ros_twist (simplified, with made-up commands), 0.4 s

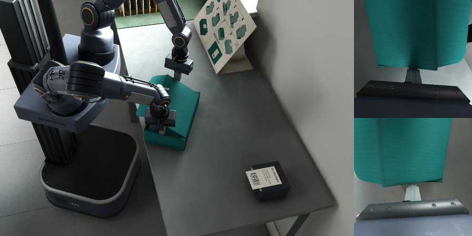R 443 -144 860, 3 13 -99, 99 13 5, 0. L 430 131 853, 0 -16 -99, -98 17 -2, 0. Base. Camera 675 -1004 2037, -13 62 -78, 97 26 4

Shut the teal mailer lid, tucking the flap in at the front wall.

right_twist: {linear: {x: 0.182, y: 0.030, z: 0.007}, angular: {x: -0.16, y: -0.20, z: -0.23}}
right_gripper: {position: 0.000}
left_twist: {linear: {x: 0.000, y: 0.000, z: 0.000}, angular: {x: 0.00, y: 0.00, z: 0.00}}
left_gripper: {position: 0.000}
cmd_vel: {linear: {x: 0.000, y: 0.000}, angular: {z: 0.000}}
